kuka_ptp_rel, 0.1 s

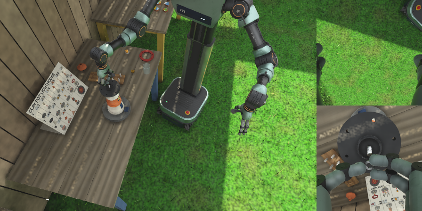R joints 52 4 50 3 -102 -4, 659 -279 345, 1 0 -100, 100 2 1, 5, tips 0 -13 130, 12 8 131, -12 8 131. L joints 14 50 89 51 -103 33, 465 512 339, 1 -1 -100, -83 -56 0, 126, tips 0 79 143, 12 -78 144, -12 -78 144. Torso joints 882. Base. Camera 1168 414 1444, -42 -26 -87, -54 84 0

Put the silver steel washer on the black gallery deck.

R: PTP_REL {A1 -0.11, A2 0.01, A3 0.24, A4 0.01, A5 -0.12, A6 0.01}
R: GRIP(0.0)
L: PTP_REL {A1 -0.11, A2 0.11, A3 0.10, A4 0.13, A5 0.06, A6 0.08}
